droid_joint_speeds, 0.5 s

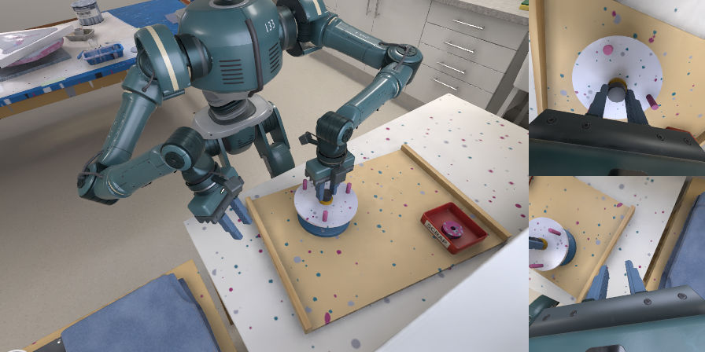R joints 36 48 -23 121 -116 98 11, 454 -236 197, 35 24 -91, 54 -84 -1, 31. L joints 81 19 -92 96 -99 86 -108, 429 24 111, 0 0 -100, 9 100 0, 31. Torso joints 395. Base. Camera 809 -357 722, -62 33 -72, 52 85 -6

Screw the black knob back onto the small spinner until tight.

[0.00, 0.00, 0.00, 0.00, 0.00, 0.00, 0.00, 0.72, 0.05, 0.00, -0.07, 0.00, 0.05, -0.06, -1.64, 0.82, 0.000, 0.000, 0.000, 0.000]
